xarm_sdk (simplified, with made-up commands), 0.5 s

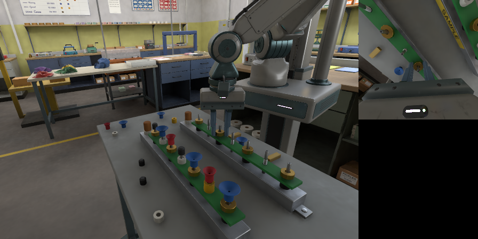R 485 95 70, 0 0 -100, 72 -70 0, 24. Base. Camera 886 413 326, -58 -72 -40, -77 64 -4
arm.set_servo_cartesian([485.3, 94.8, 70.2, 179.9, 0.0, 45.8])
arm.set_gripper_position(189)
base.move(0.0, 0.0, 0.0)

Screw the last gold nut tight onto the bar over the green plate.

arm.set_servo_cartesian([485.4, 95.0, 70.1, 179.9, 0.1, 45.9])
arm.set_gripper_position(305)
